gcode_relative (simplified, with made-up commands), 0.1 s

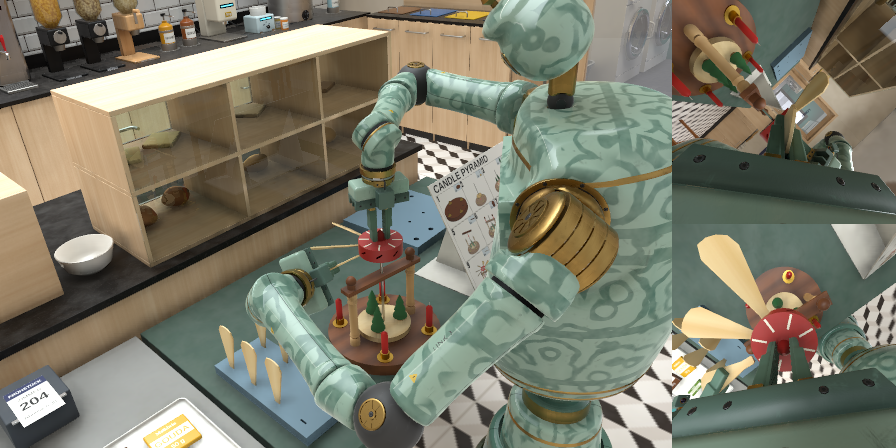R 361 -98 267, 1 -1 -100, -84 -54 -1, 17. L 438 2 238, -19 -94 -29, 46 -35 82, 2. Base. Camera 129 901 853, 27 -84 -48, -96 -27 -7

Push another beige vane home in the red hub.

T1 G91 G1 X0.0 Y0.0 Z0.0 A0.0 B0.0 C0.0 S0.0
T2 G91 G1 X-2.1 Y-2.5 Z-0.4 A0.0 B0.0 C0.0 S0.2
